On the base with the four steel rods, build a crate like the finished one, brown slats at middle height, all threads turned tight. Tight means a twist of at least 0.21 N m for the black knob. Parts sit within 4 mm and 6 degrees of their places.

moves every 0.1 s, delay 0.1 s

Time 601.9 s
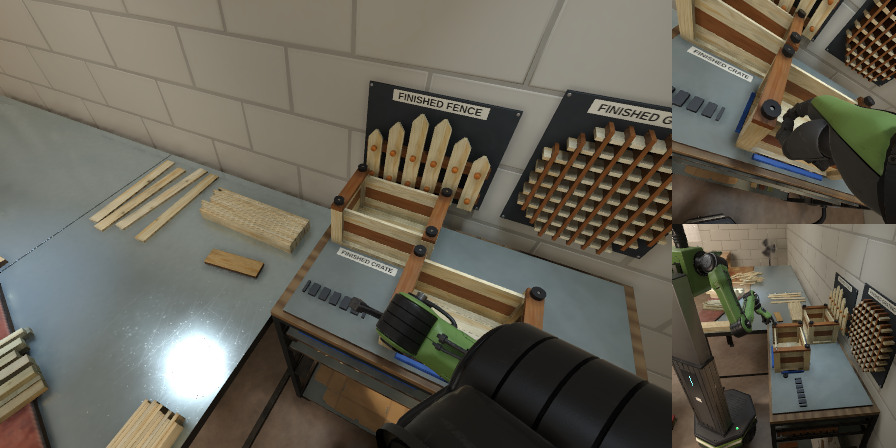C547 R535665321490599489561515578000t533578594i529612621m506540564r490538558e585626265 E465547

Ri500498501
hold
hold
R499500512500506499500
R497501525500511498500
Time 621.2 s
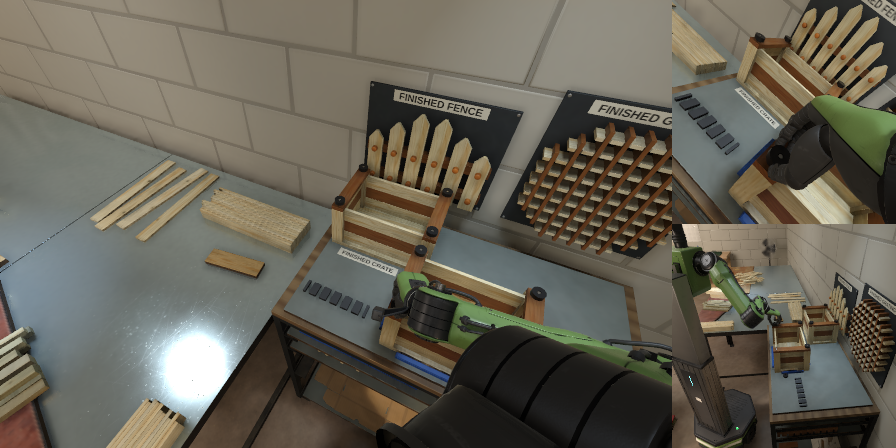C547 R537667340496600506516495599022t518527624i523565626m505562625r489543556e600611277 E465547

R498499501496517500500
R500499501498518503500
R501500500499518505500
R501500500500518505500t506537484i495480492m500484493
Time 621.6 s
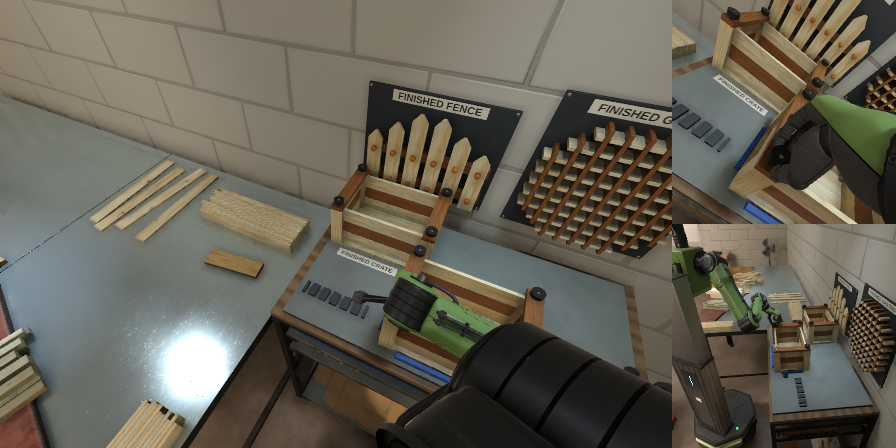C547 R536667340497600500543502590021t514528624i526564625m506563625r489543556e589622275 E465547

R501500500499517504500t505529489i495484494m500488495r500501500
R500500500498517503500t505529489i496484494
R500500500499513502500t505533487i496482493m500487495
R500500500499507501500t505532488i497483494m500488496
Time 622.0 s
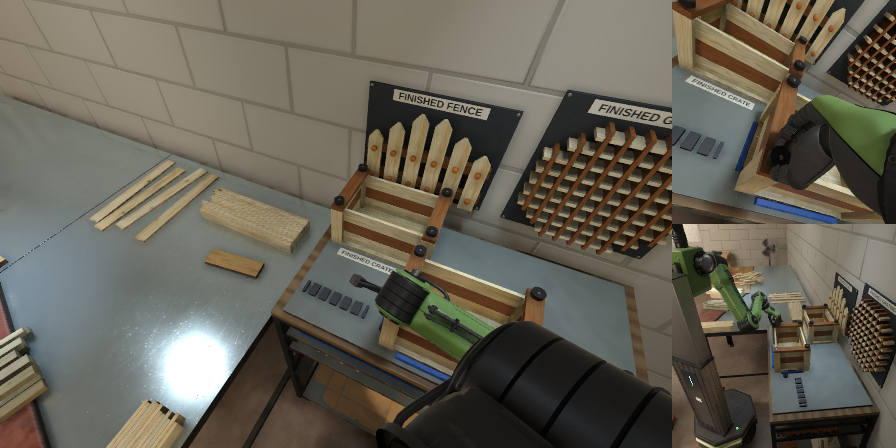C547 R536667340491600500564506577022t514527624i525564625m505563624r489544556e584626276 E465547

hold
Rt506536485i496482493m500487495
R499500500t507540482i496480492m500485493
Rt507541480i496479491m500485493
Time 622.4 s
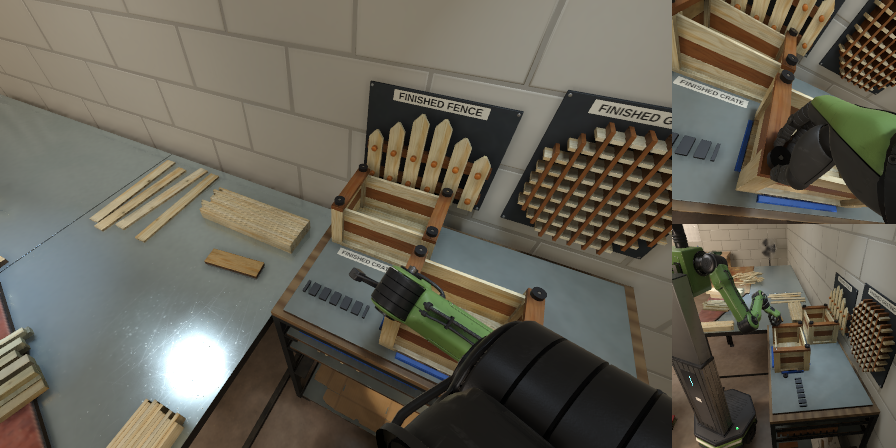C547 R537667340491600500567506574022t514526624i524564625m505562624r489544556e583626276 E465547

Rt505532487i497484494m500488495
Rt501512498i498495499m500496499
R499500500500498500500t500499500i499501500m500501500
R499500500500496500500t500498500i499503500m500502500
R499500499501494500500t500498499i500504500m500504500
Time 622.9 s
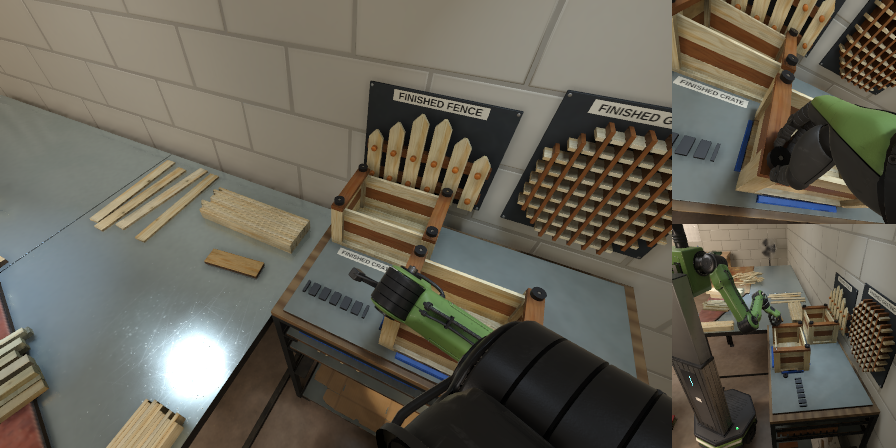C547 R537667340491600500565506575025t514524625i525565625m505563624r489544556e584626276 E465547

R498500499501489499500t500497500i500504500m500505501
R498500500501485497500t500492500i500509500m501511501r500498504
R499500500501484496500t500495500i499507500r500499505
R499500499501483496500t501498500m501506500r500499505
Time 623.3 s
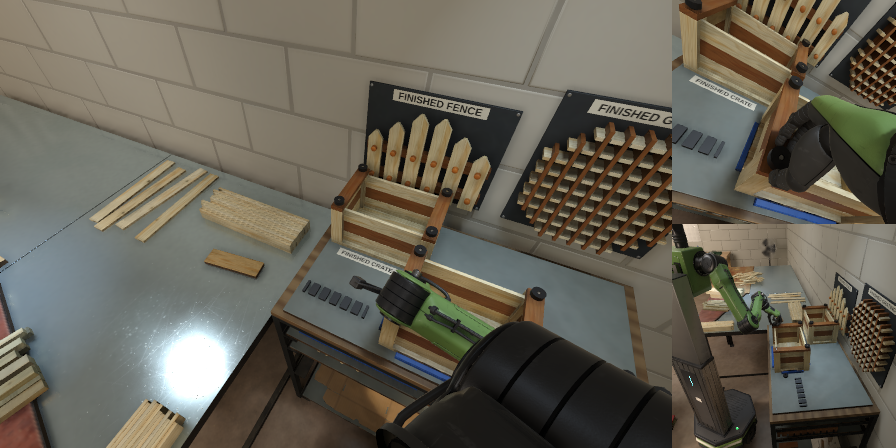C547 R536667340494600500551503586038t514518625i524572625m505572625r489542558e588623275 E465547

R499500499501483496500r501499505
R499500500501484495500r501499504
R501500502503484497500t500501500r500498504
R503500503505485500500
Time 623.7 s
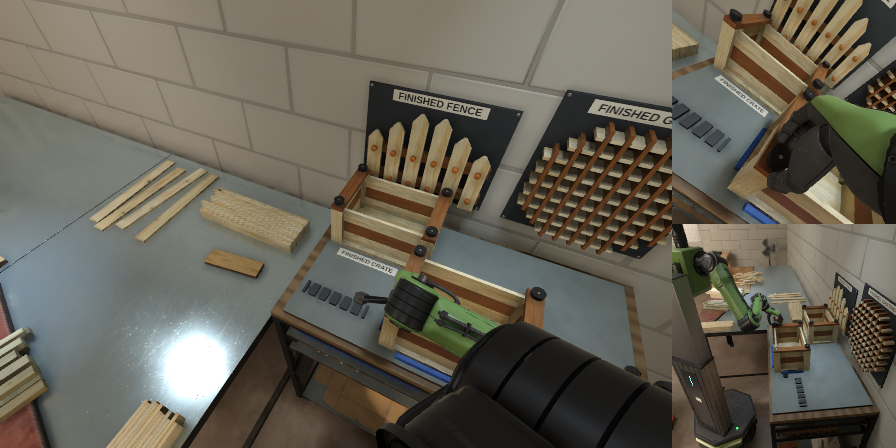C547 R536667340501600501529499596042t515518625i523575625m506575625r490541564e593618275 E465547

R504500502505488504500r500499502
R503500501504490507500
R501500498502490509500
R498500496500490510500
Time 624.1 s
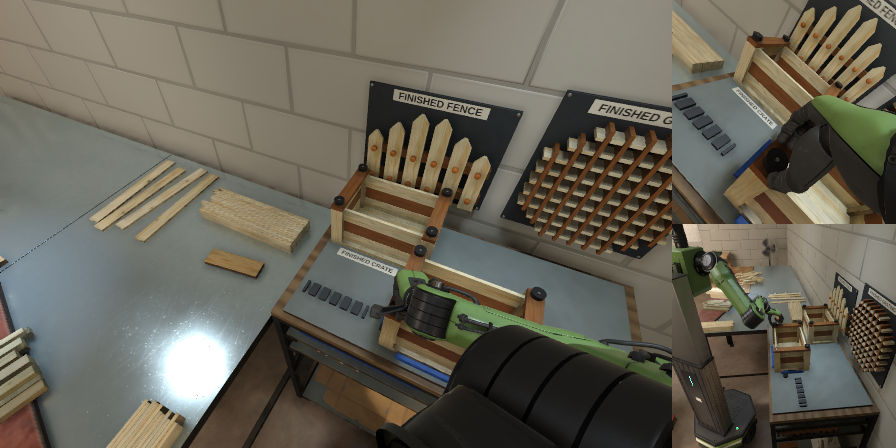C547 R537667341493600507512493599041t515519625i523575625m506575625r490540566e604602280 E465547

R498500497498488507500
R499500499497485504500
R499500500497483500500
R498500500498483497500
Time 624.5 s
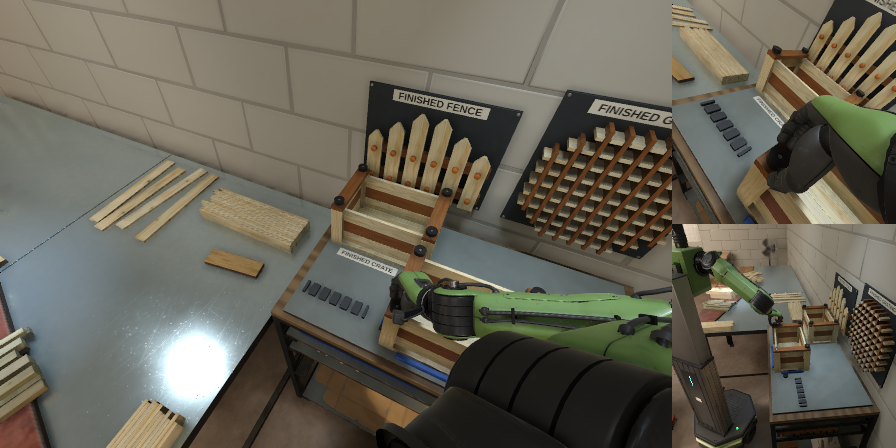C547 R537667340484599503495496600041t515519625i523575625m506575625r490540566e608587290 E465547

R498500500500483495500
R499500500500483494500
R499499500501483494500
R498500500501484494500
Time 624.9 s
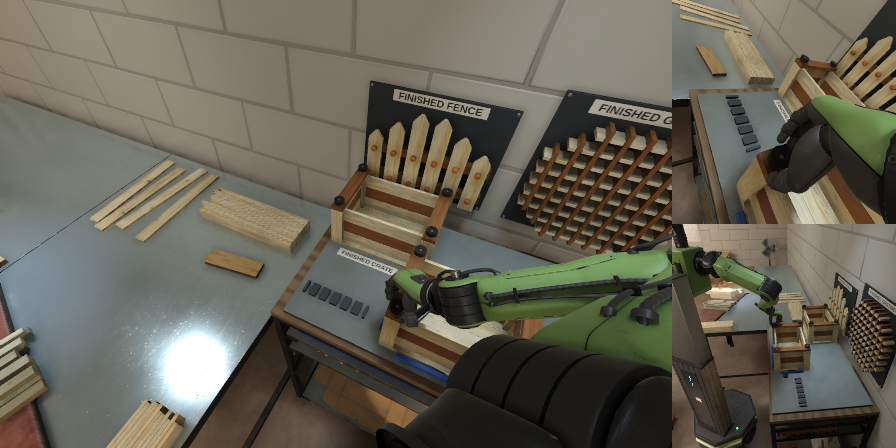C547 R536667340491600498467499594041t515519625i523575625m506575625r490540566e606574302 E465547

R499500500502484493500
R499500500503483493500t500505500i500496500m500496500
R498500500503483494500i500495500m500495500
R498500499503484494500t500505500i500495500m500495500
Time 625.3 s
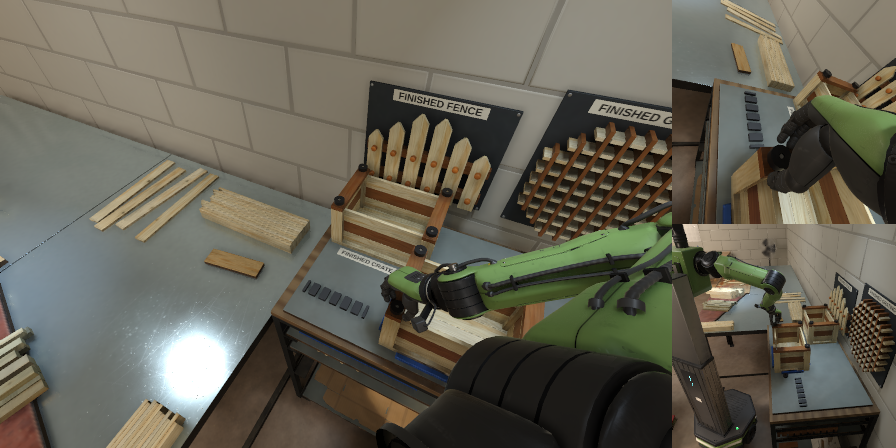C547 R536667340501600501445500583037t515521625i523573625m506573625r490540566e604570306 E465547

R498500499504484494500t500505500i500495500m500495500
R498500499504484494500t500504500i500495500m500495500
R499500499503489496500t500505500i500495500m500495500
R500500500501494498500t500499500i500499500m500495500
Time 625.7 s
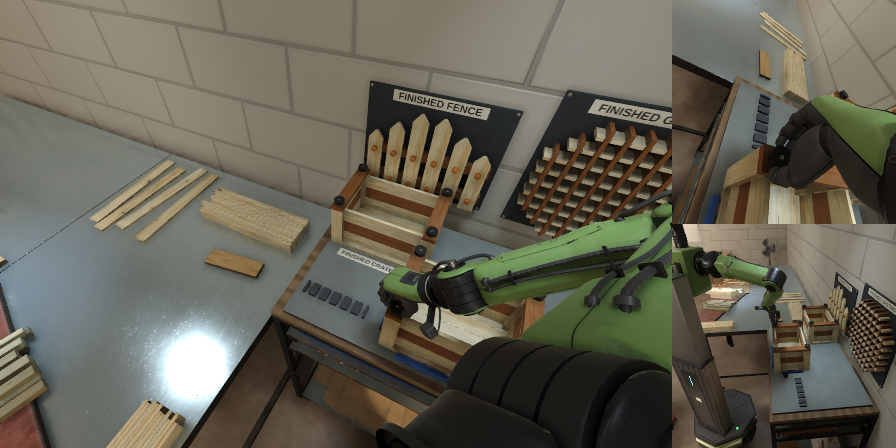C547 R536667340509599507427501568027t515525625i524567626m506567625r490540566e603569308 E465547

R500500500500497499500t500509498i500495499m500497499r500500499
Rt502525491i499488496m500490495r500500497
Rt503538484i498482493m499485492
Rr500500497
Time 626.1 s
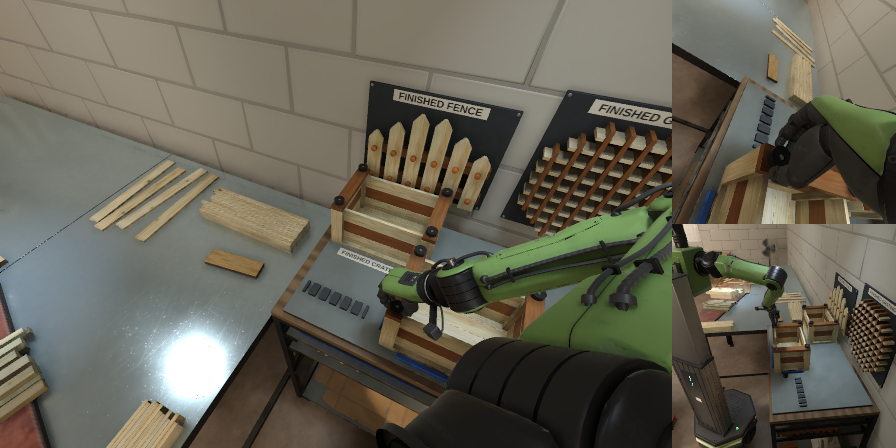C547 R536667340510599508424502565023t516527624i524566625m506565625r490540564e603568309 E465547

R500499500500503501500i496482494m500484493r500500497
R499499500499506502500t503536484i496481493r500500497
R500499501497511504500i496480493m500484493r500500497
R500499501496516506500t505537483m499483492r500501497
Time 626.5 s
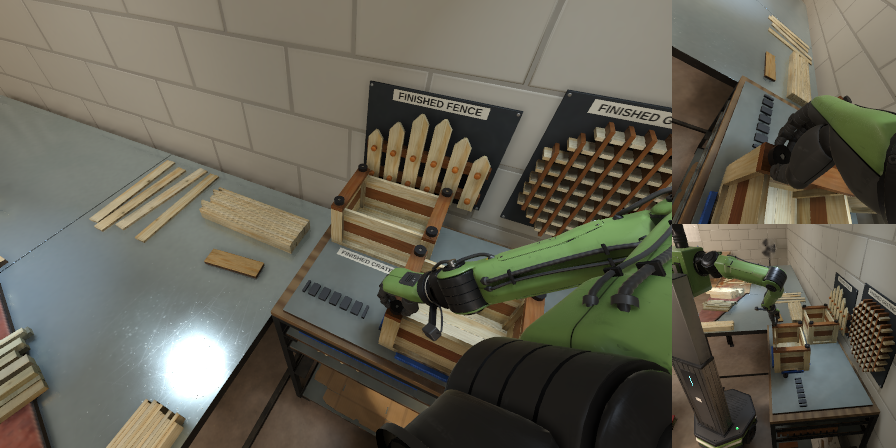C547 R536667340508599506429501570022t515528624i524566625m506565625r490540561e603569308 E465547

R501499501496518506500t506538482i497479492
R501499501497518507500t506539481m500482492r500501498
R501499502497519507500i496478492r500501498
R501499502497519507500
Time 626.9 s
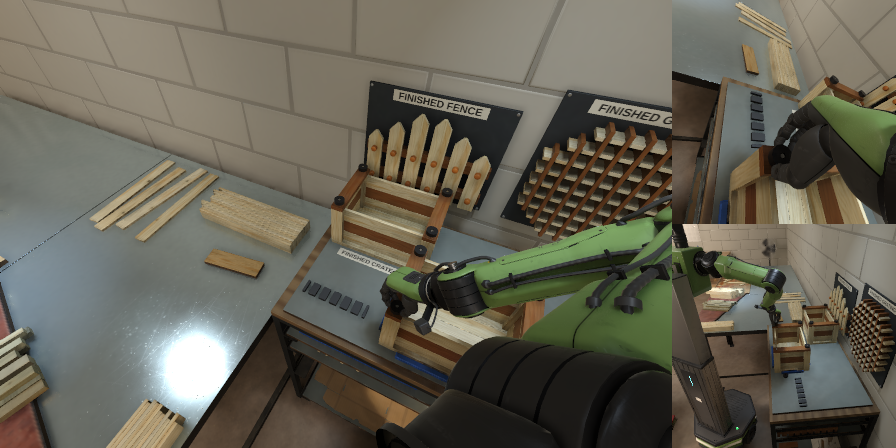C547 R536667339499600500449500586020t513529624i526565625m505564624r490541558e605572305 E465547

R501499501498518507500
R501499501499519507500t507538482i495478491r500501499
R502499501500519507500
R502499501501519506500
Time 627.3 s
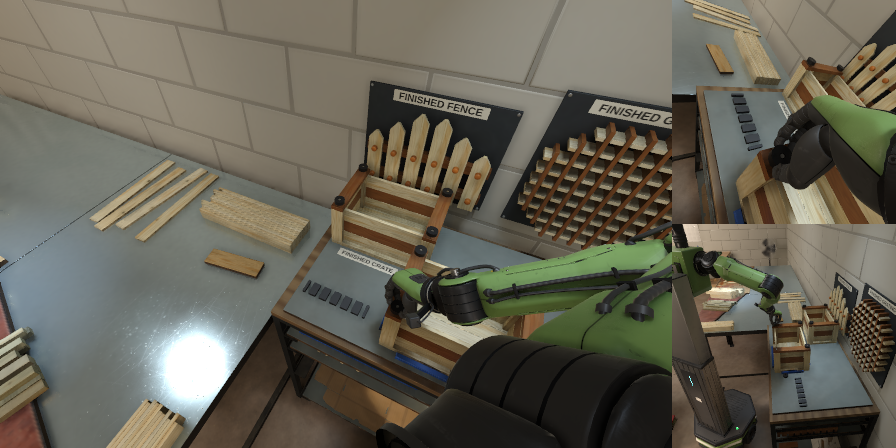C547 R536667339488599498474499597021t513529624i525566626m505564624r490542556e608578298 E465547

R502499501502519504500t509539482
R501499502503518501500
R502499504503516497500
R502499506503513494500
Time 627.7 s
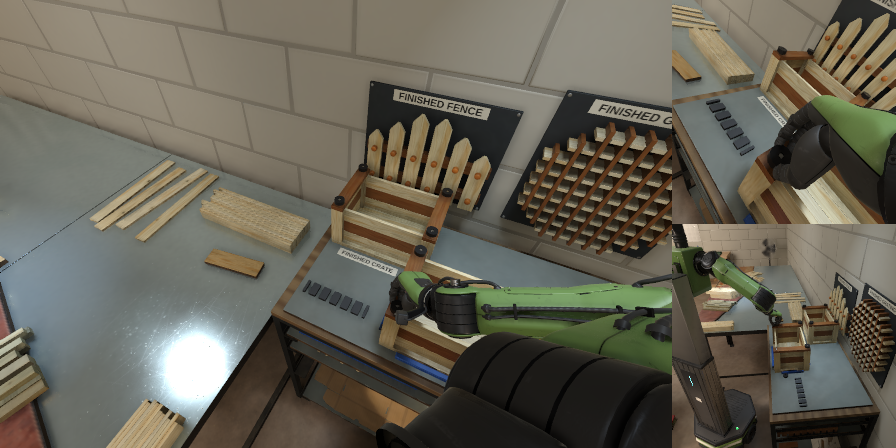C547 R537667340485599505500495600020t512529624i524565625m505563625r490543556e608594285 E465547

R501500506501511493500t511539481i496478491m500484492
R500500505499510493500
R500500505498508493500
R500500504497506494500
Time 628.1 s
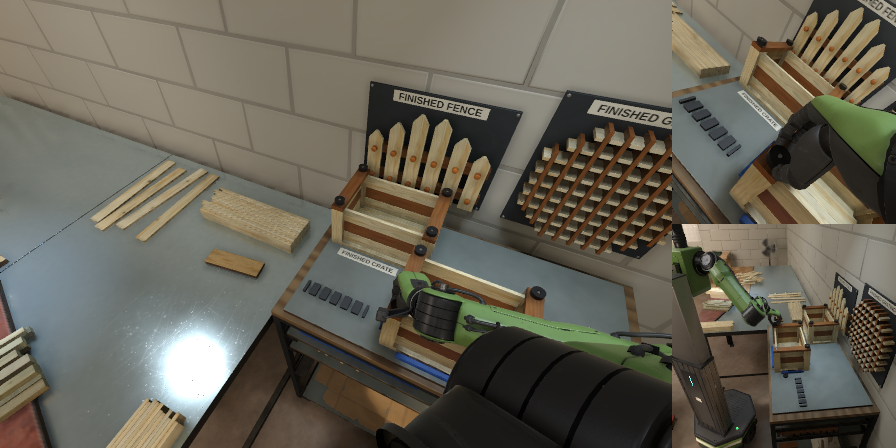C547 R537667341495600506515494599020t512528624i523565625m505562624r490543556e600610277 E465547

R500500503498503496500
hold
Rt512540481m500486493
hold
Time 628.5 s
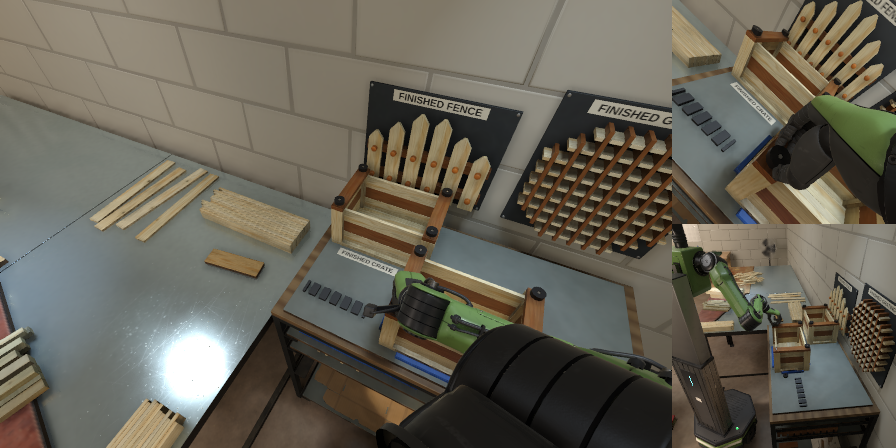C547 R537667340500600504518496598020t512528624i523564625m506562624r490543556e597614276 E465547

R501500503500501499500
R499500502498503498500
R497500501497506497500t512541480
R498499501497510500500
R499499500498513503500
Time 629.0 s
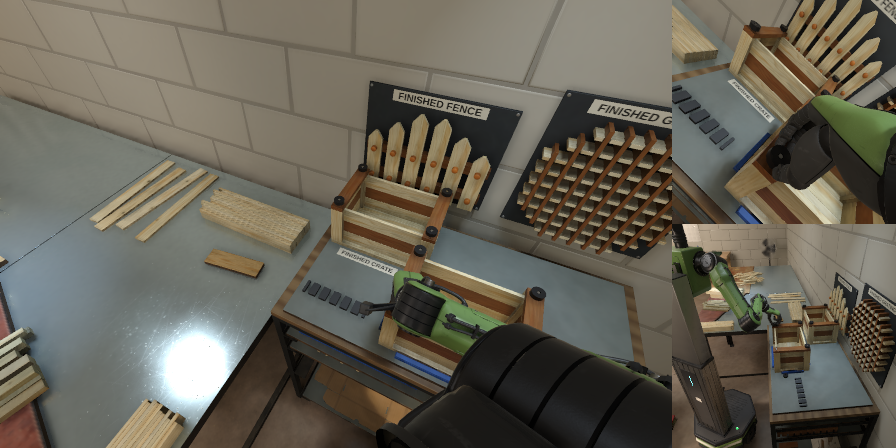C547 R536667340502600501524499597020t512528624i523564625m506563624r490543556e592619275 E465547

R499499500499515504500t514541480
R499500500499515504500
R500500500499515504500
R500500501499515504500
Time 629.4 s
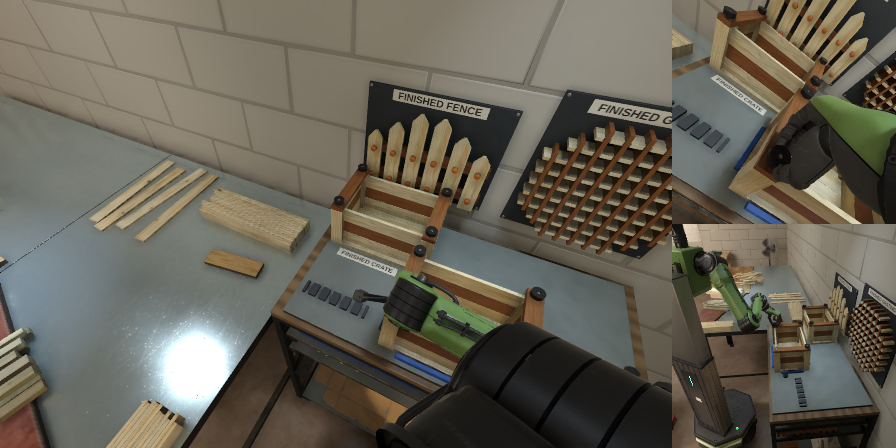C547 R536667340496600500543502590020t511528624i523564625m506563624r490543556e589622275 E465547

R499500501499516503500t516541480
R499500501499515503500
R499500501499511502500
R499500501499507501500
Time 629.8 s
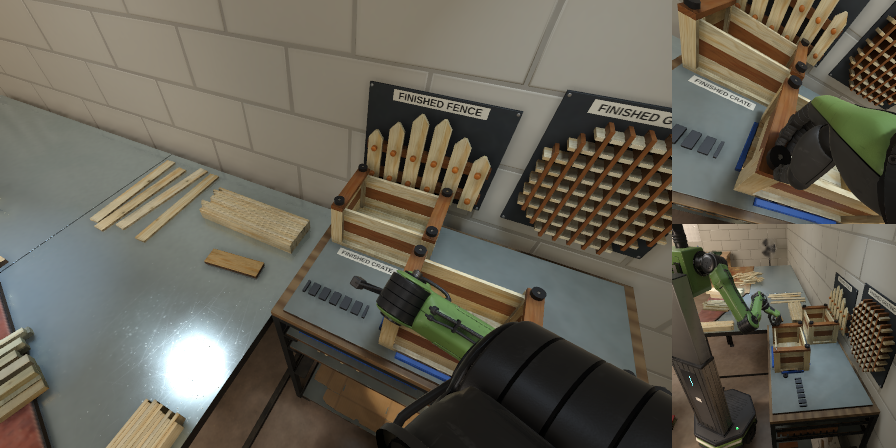C547 R537667340492600500560505580020t511528624i523564625m506563624r490543556e585625275 E465547

R499500501499504500500
Rt518542479
hold
hold
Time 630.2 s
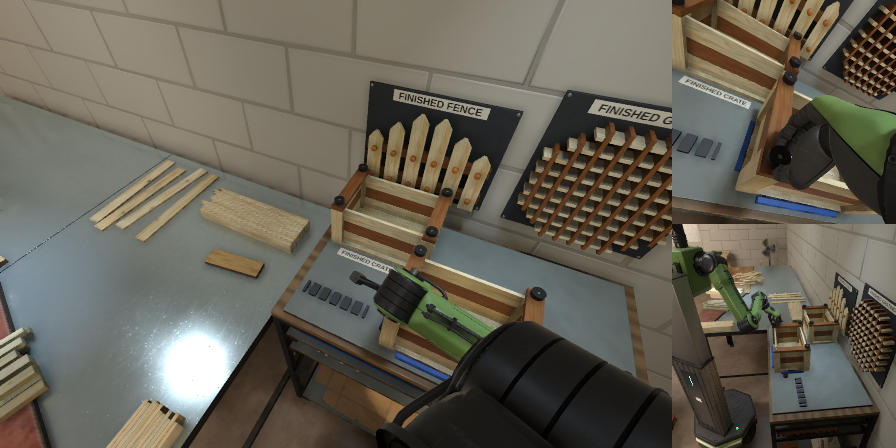C547 R537667340492600500563505577020t511528624i523564625m506562624r490543556e585626276 E465547

Rt511523493i498489497m499492497
R498500501500499500500t499500500i500499500m500499500
R498500501500497500500t500499500i500501500m500501500
R498500500500495499500t501498500i500503500m500503500
R498500499500491498500t502498500i500504500m500504500
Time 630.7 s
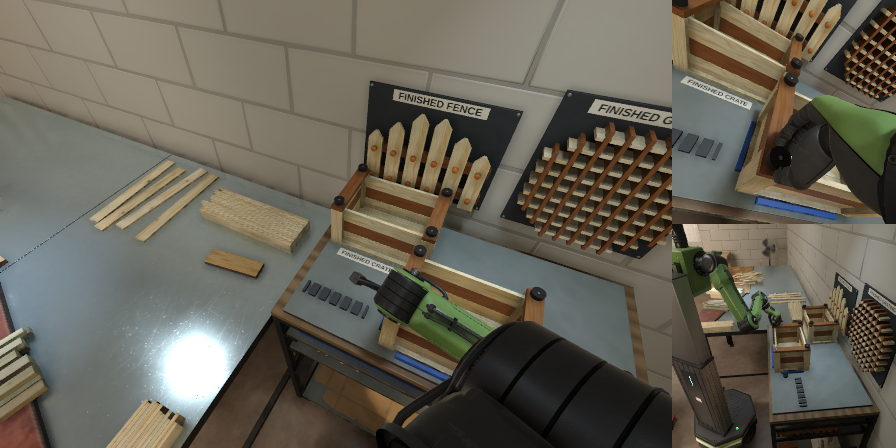C547 R536667340492600500561505579024t509525624i523565625m506564624r490543556e585625275 E465547

R498500499501486497500t503492499i500509500m500509500r500499502
R499500500501484496500t504492500i500509501m500510501r500499505
R499500500501484496500t503495500i500505500m500507501r500499505
R499500499501484496500t502499500r500499506
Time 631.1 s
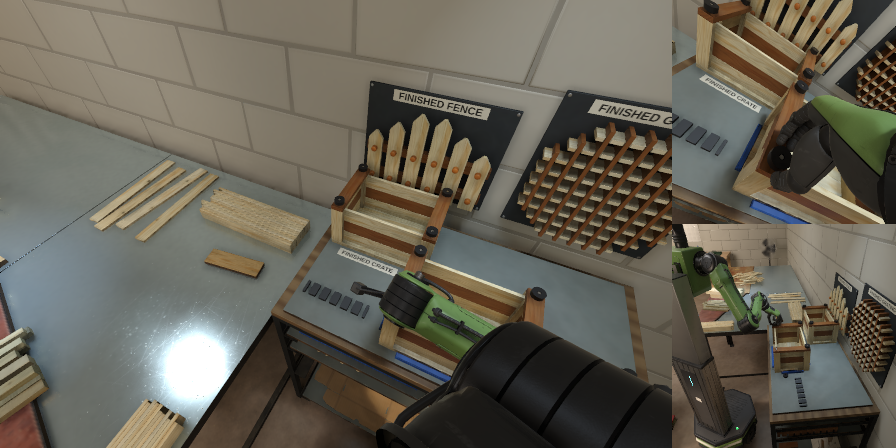C547 R536667340497600500544502590041t513518624i523574625m506574625r490542559e589622275 E465547

R499500499501484496500t501501500r500499505
R501500502504484499500r500499504
R504500504506485503500
R505500503506488506500r500500501
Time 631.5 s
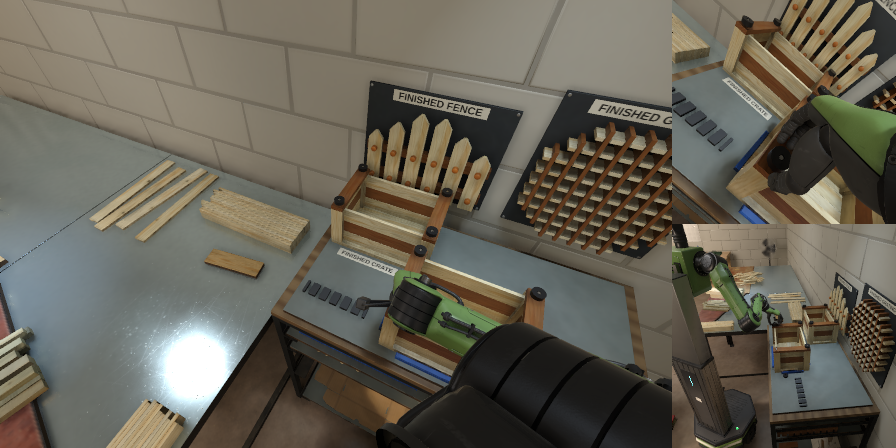C547 R537667341500600504521496598041t514518624i523574625m506575625r490540565e598613276 E465547

R503500501503490507500r500500501
R500500498501491508500
R498500496499491508500t500501500
R498500497498488506500
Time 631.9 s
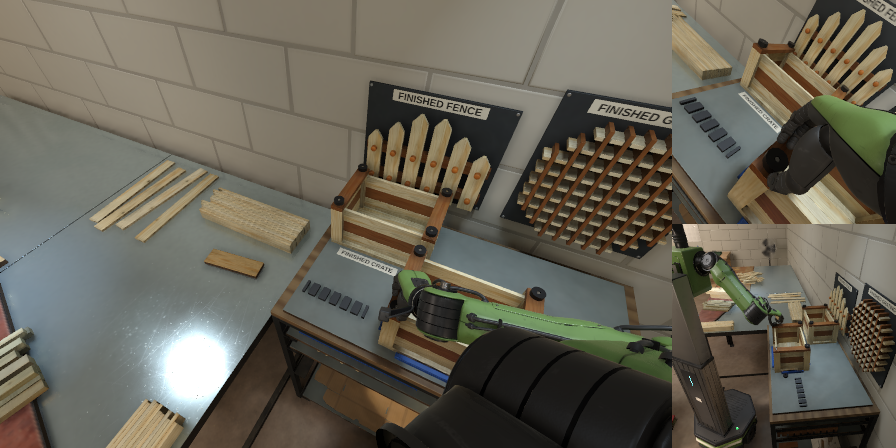C547 R537667341488599507506494600041t515518624i523574625m506575625r490540566e607596283 E465547

R499500498497485503500
R499500500497484499500
R499500500498484497500t500504500i500497500m500496500
R498500500500484495500t500505500i500496500m500495500
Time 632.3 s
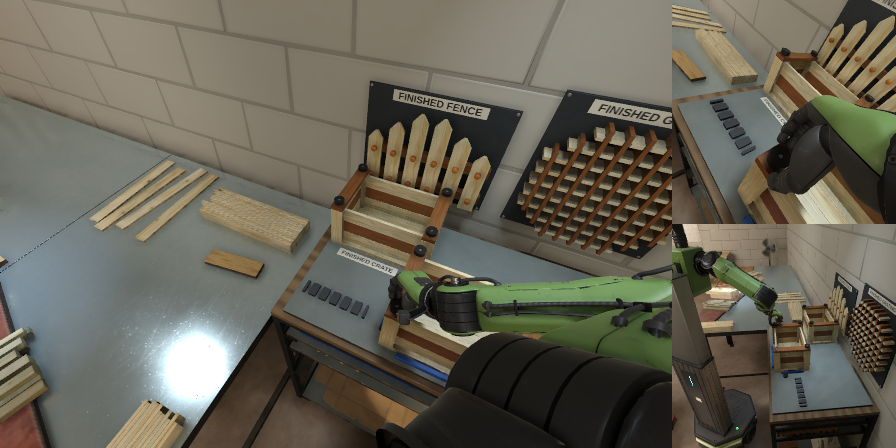C547 R536667340485599500485497599041t515519624i523574625m506575625r490540566e608580296 E465547

R498500500500484494500m500495500
R499499500501484494500t500504500i500497500m500495500
R499499500501484494500t500504500i500497500m500495500
R499500500501489496500i500497500m500495500
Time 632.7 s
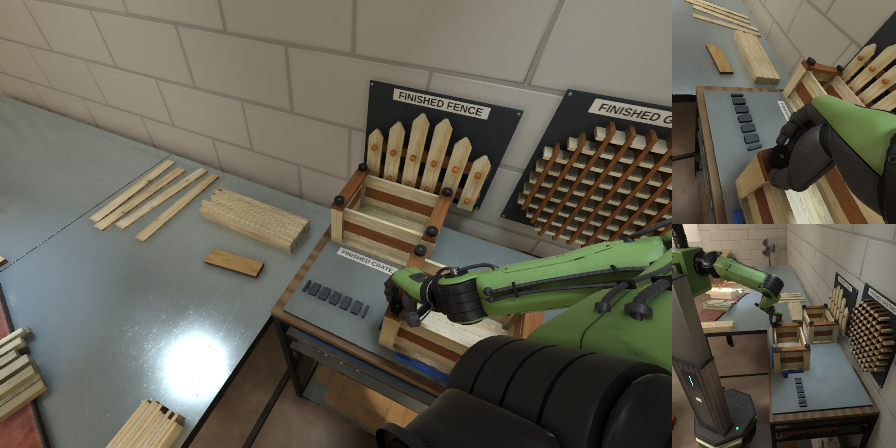C547 R536667340493600498462499592030t515524624i523570625m506568625r490540566e606573303 E465547

R499501500501494498500t500504500i500497500m500495500
Rt500499500i500497500m501500500
R500500499500499499500i500496501m500501500
Rt501509498i500498499m500495498r500500499
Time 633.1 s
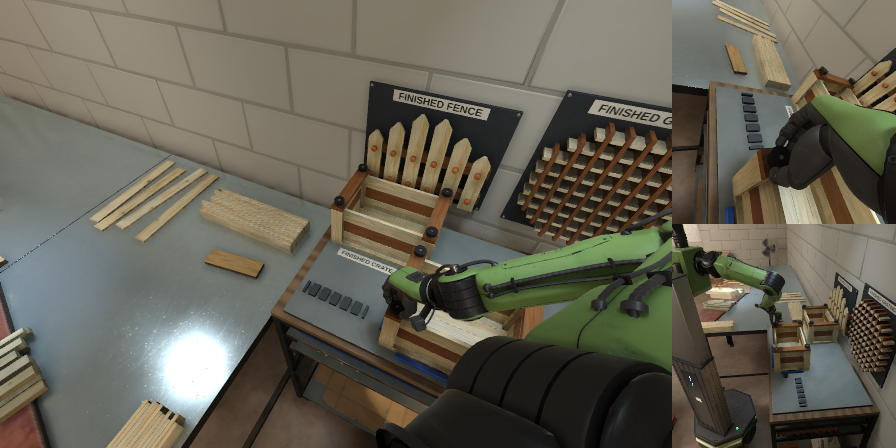C547 R536667340496600499454499589027t515525624i524567625m506566626r490540566e605572304 E465547

Rt502525493i499490497m499487495r500500497
R499500500500503501500t504537484i498482493m499480491
R500499500499506502500t503531488i498485495m499484493r500500497
R500499500499510504500m500486494r500500497
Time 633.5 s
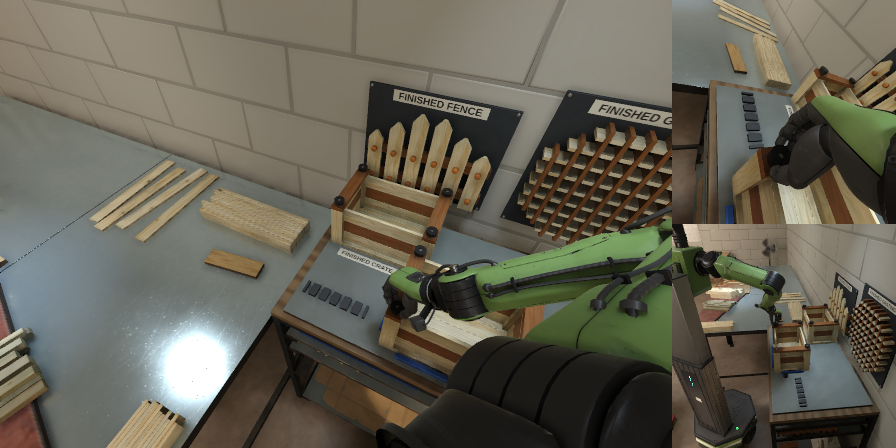C547 R536667340496600499456499590021t515528624i524566625m505563625r490540563e605572304 E465547

R500499500499514505500t504532487i497484495m500484493
R500499500499516506500t505529489i497486496m500486494r500500497
R501500500500516506500t507533486i497485494m500484492
R501500500500515505500t509536484i497483494m500481491r500501497
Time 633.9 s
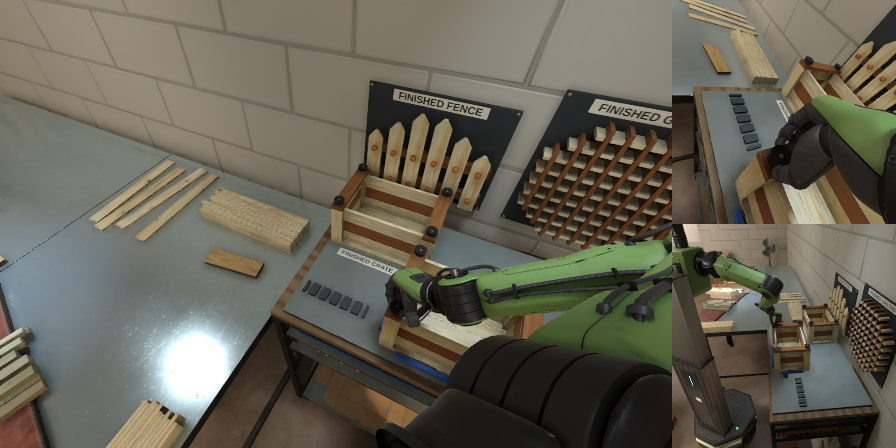C547 R536667340489599498472499596021t512529624i524565625m505564625r490540560e607576300 E465547

R501500500501516504500t511538482i498483493
R501500500502516502500m499479490r500501498
R501500501503516499500t513538482r500501498
R501500503503514496500t514537482
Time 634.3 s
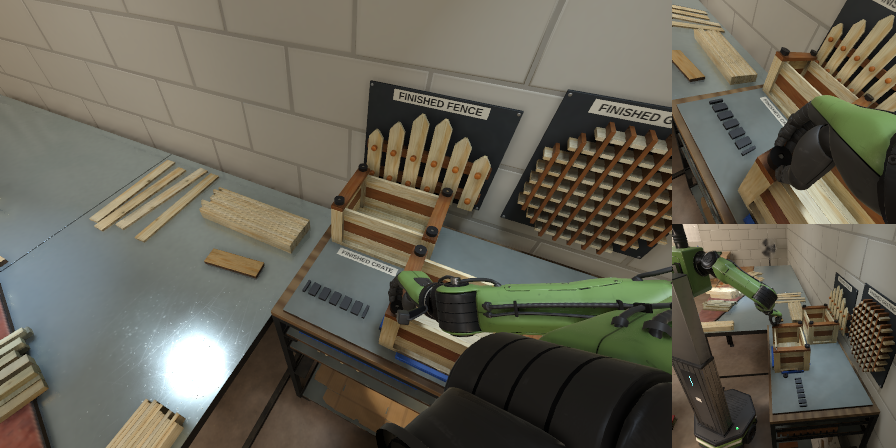C547 R537667340484599504497496600020t509530623i525564625m510565626r490542557e608591287 E465547

R502499505502511494500
R501499505500509493500t516537482i496484494m494478488r500501499
R501500505499509494500t517538482
R501500504498508494500t519538481
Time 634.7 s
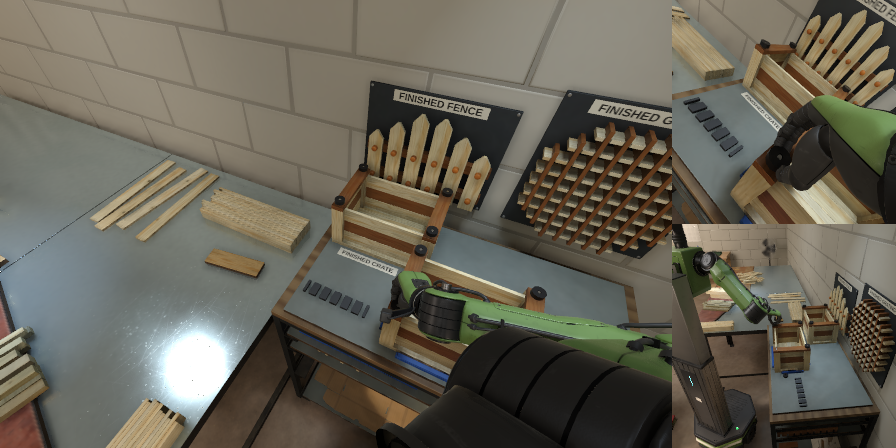C547 R537666341492599507510494599019t508529623i525563624m511564625r490542556e604604280 E465547

R500500503497506494500
Rt520539480
hold
Rt522540480m497480490
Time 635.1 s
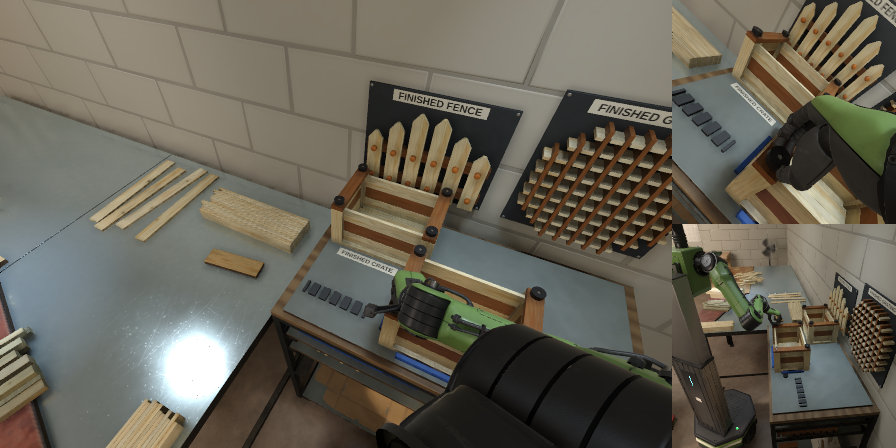C547 R537667340500600504517496598019t508529623i525563624m508563624r490543555e597614276 E465547

hold
Rt515530488i497487496m498487494
Rt501510497i500495498m499501500
R493499505t493498500i501500500m501510504
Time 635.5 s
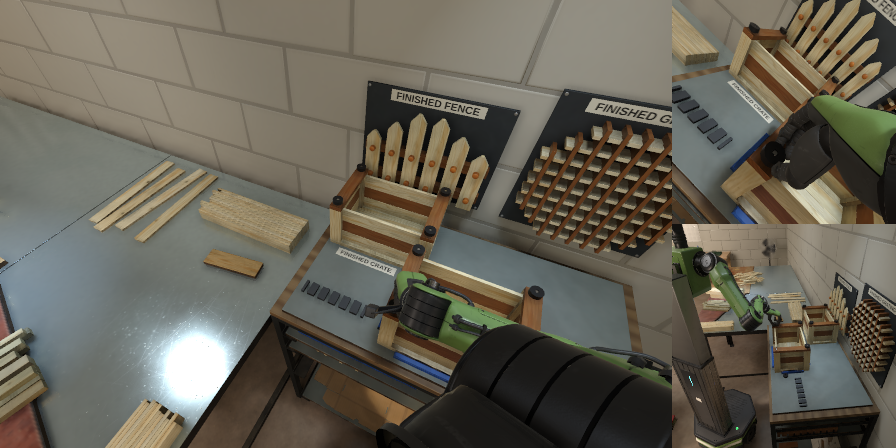C547 R537667340500600504518496598013t515531623i524565625m507553621r490543555e596613276 E465547

Rt494496500i501501500m502512504
Rt496495500i501502500m502512503
Rt500496500i501504500m501507501
Rt506488501i500512501m500513501r500498505
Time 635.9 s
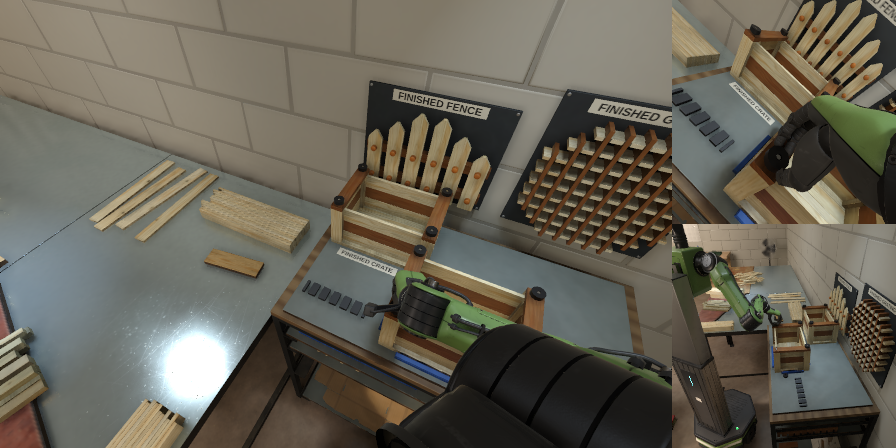C547 R537667340500600504518496598026t506525623i526567625m508565624r490543555e597614275 E465547

R500499500500500500500t509487501i499510501m499512501r500499505
Rt510489500i498506500r500499505
Rt504498500m499503500r500499506
Rt500502500m499501500
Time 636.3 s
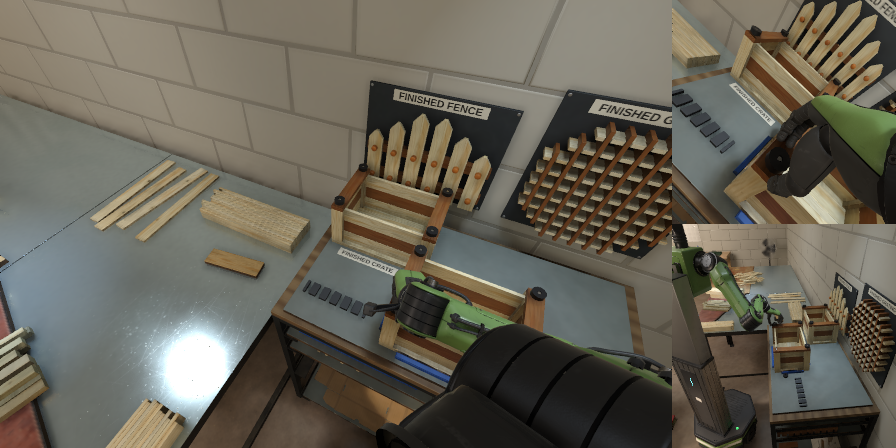C547 R537667341500600504518496598050t516512624i524577625m507577625r490541561e597614276 E465547

Rt499503501r500499504
Ri500501500
Rt500501500
hold
hold
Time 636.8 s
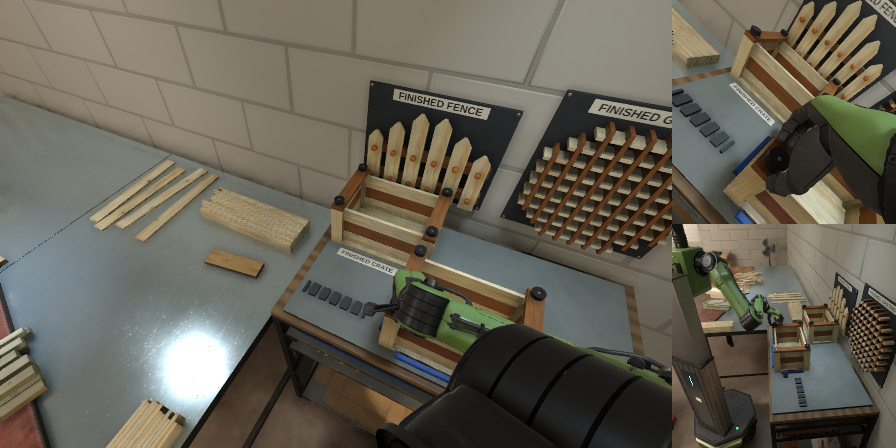C547 R537667341500600504518496598048t515515624i524578625m506578625r490540566e597614276 E465547

R499500499499500498500
R498500498497499496500
R497500498497495494500
R497500499498491494500
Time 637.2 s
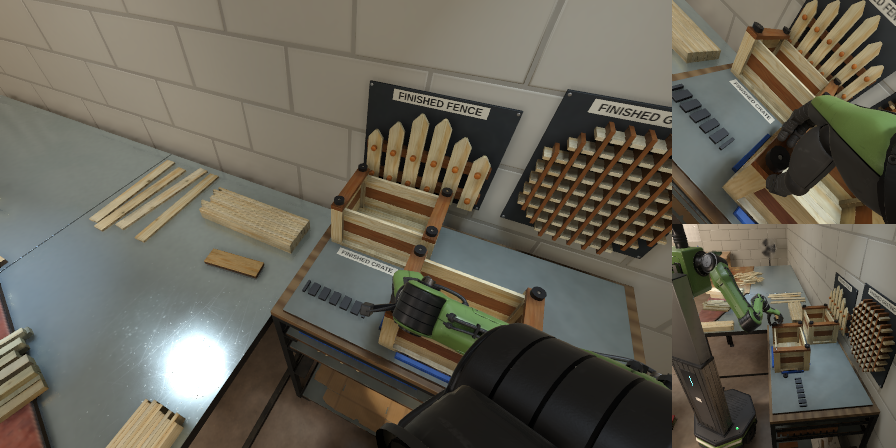C547 R536667340504600502517497599048t515515624i524578625m506578625r490540566e595616275 E465547

R497500499500487494500
R498500499501484494500
R499500499501484494500
R500501499501486495500
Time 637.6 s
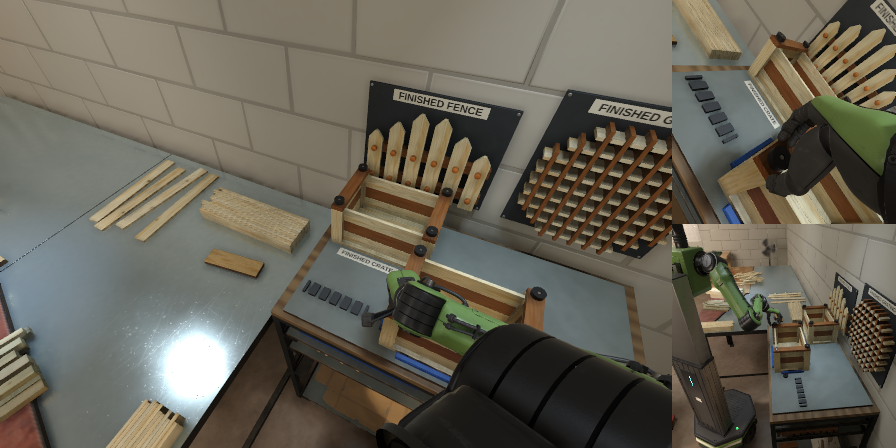C547 R536667340514599504494497600048t515515624i524578625m506578625r490540566e595616275 E465547

R499500499501489497500
R499500499501493498500
R499500499500496499500
R500500500
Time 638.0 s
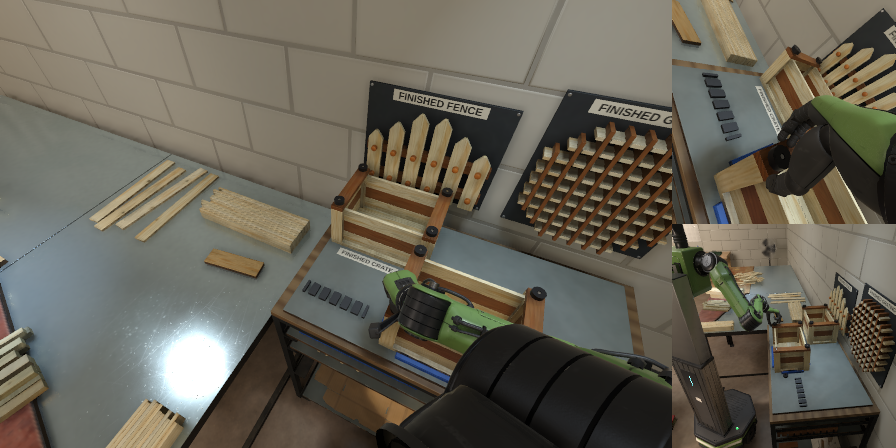C547 R536667340517598507482496598048t515515624i524578625m506578625r490540566e597613275 E465547

hold
Rt500504500i500496500m500496500
Rt500505500i500495500m500495500
Rm500495500
Rt500504500i500496500m500495500
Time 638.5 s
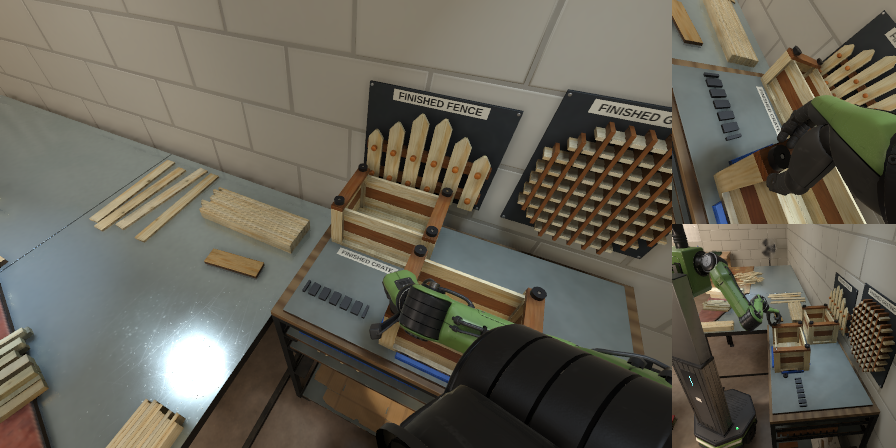C547 R536667340517598507482496598040t515519624i524574625m506574625r490540566e597613275 E465547

Rt500503500i500496500m500495500
Rt500503500i500496500m500495500
Rt500504500i500496500m500495500
Ri500496500m500495500
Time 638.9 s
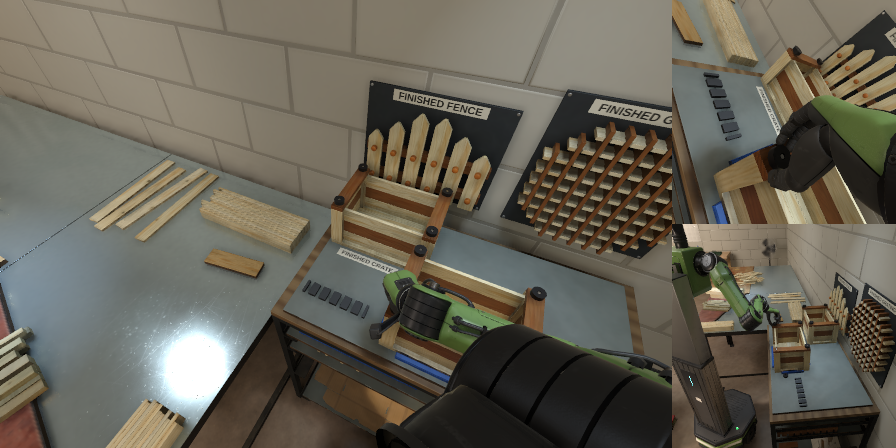C547 R536667340517598507482496598031t516522624i524570625m506568625r490540566e597613275 E465547

Rt499504500i500496500m500495500
Rt499499500i500496500m500499500
Ri500498500
Rt501515496i499494498m499492496r500500499
Rt503530490i498487496m499485494r500500497
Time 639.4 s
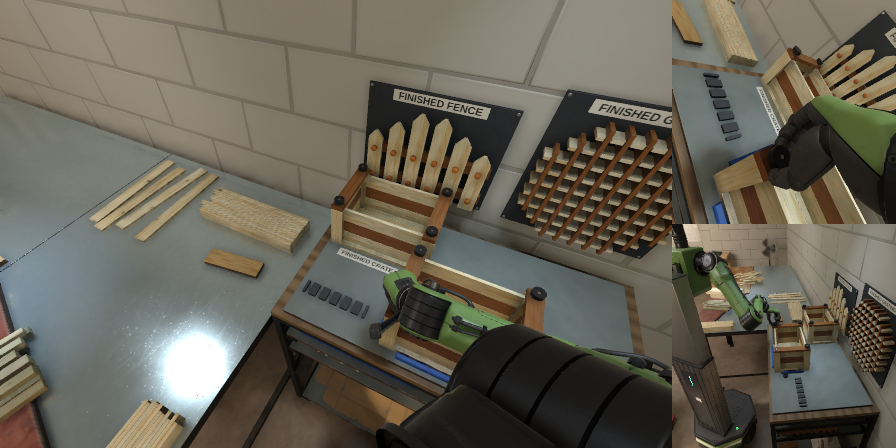C547 R536667340516598507482496598025t515525624i524565625m506565625r490540566e597613275 E465547

Rt503530490i498487496m499485494
Rt504530490i498486496m500485494r500500497
R500499500500503501500t505533487i497484494m500483492r500500497
R500500500499507502500t505536484i497482493m499482491
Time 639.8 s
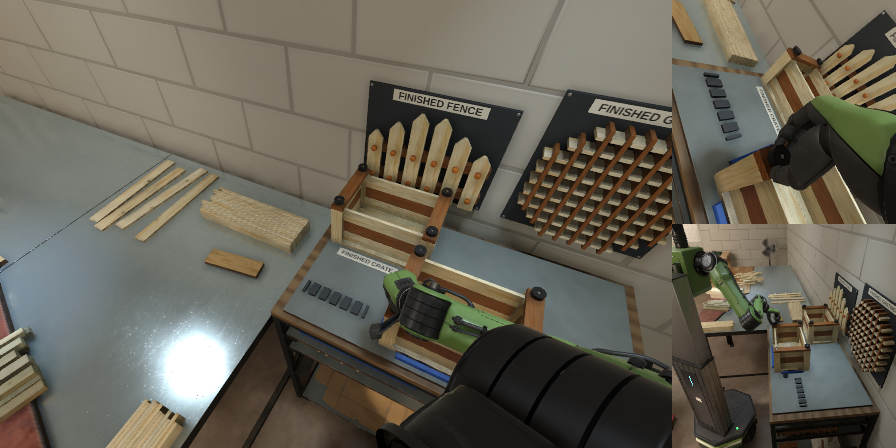C547 R536667340516598507483496598022t514527624i524565625m507564625r490540562e597613275 E465547

R500500500499512504500t506538483i497481493m498481491r500500497
R501499501499516505500
R501499501499518506500m500480490r500501497
R502499501499519506500
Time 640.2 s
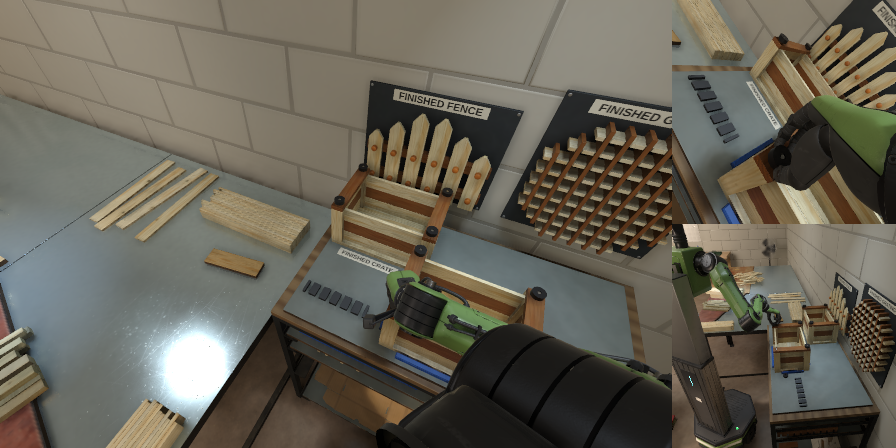C547 R536667340510599502504497600021t509527624i525563625m504564625r490540558e595617275 E465547

R502499500499519507500t512538482i496484493
R502499500499519507500t514538482r500501499
R501499500499519506500
R501499500499518505500t516537483i496482493m501482492r500501499
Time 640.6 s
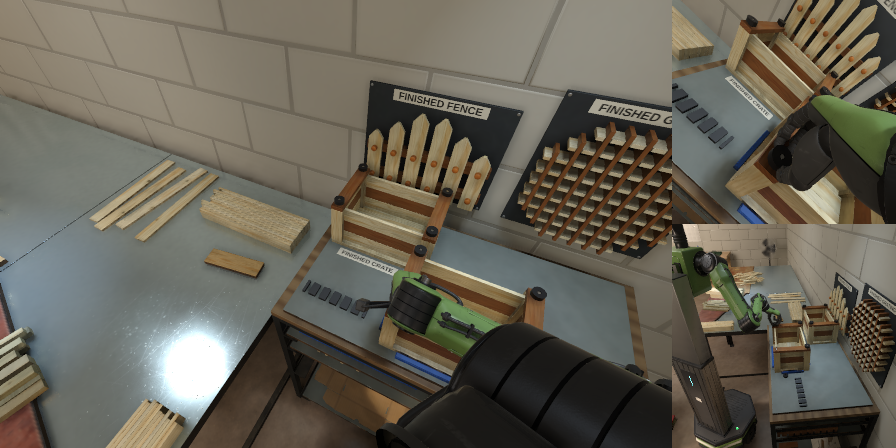C547 R536667340500600500531500595019t507529623i525564624m504562624r490542557e591620275 E465547

R501499501500513504500
R501499500500508502500t518537483i495481493r500501499
R500499500
Rt519538482i494481492m499481491
